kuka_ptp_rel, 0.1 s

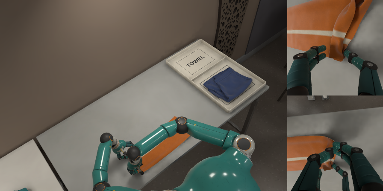R joints 122 2 -75 68 85 -89 2, 412 222 853, 10 0 -100, -1 100 0, 0, tips 0 0 143, 12 2 145, -12 4 147. L joints 92 67 -63 86 -68 81 129, 534 187 830, -18 -41 -89, -9 91 -40, 46, tips 0 32 145, 12 -31 147, -12 -32 147. Torso joints 384. Base. Camera -245 495 2367, 55 -32 -77, -57 -82 -7

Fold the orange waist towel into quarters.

L: PTP_REL {A1 -0.13, A2 0.40, A3 0.06, A4 0.62, A5 -0.31, A6 -0.39, A7 0.08}
L: GRIP(35.8)
L: SET_thumb({thumb_x 0.0, thumb_y -2.2, thumb_z 0.0})
L: SET_index({index_x 0.0, index_y 2.1, index_z 0.0})
L: SET_middle({middle_x 0.0, middle_y 1.3, middle_z 0.0})
